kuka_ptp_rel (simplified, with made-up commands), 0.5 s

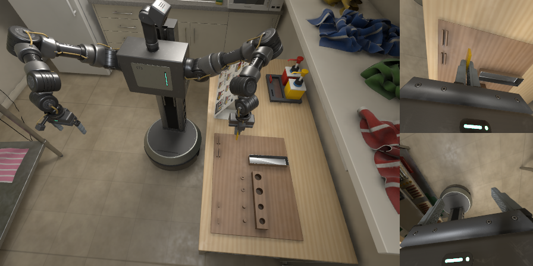R joints 136 33 -127 102 -73 35 152, 512 -299 155, 0 0 -100, 0 -100 0, 110. L joints -9 128 10 118 -69 32 136, 377 497 138, 1 0 -100, -8 100 0, 5. Torso joints 612. Base. Camera 939 378 949, -54 -7 -84, -16 99 2

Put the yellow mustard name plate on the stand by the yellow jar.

R: PTP_REL {A1 0.03, A2 -0.14, A3 0.04, A4 -0.08, A5 -0.06, A6 0.10, A7 0.02}
L: PTP_REL {A1 22.11, A2 4.14, A3 -26.67, A4 -1.33, A5 -0.71, A6 3.60, A7 -18.76}
L: GRIP(0.0)
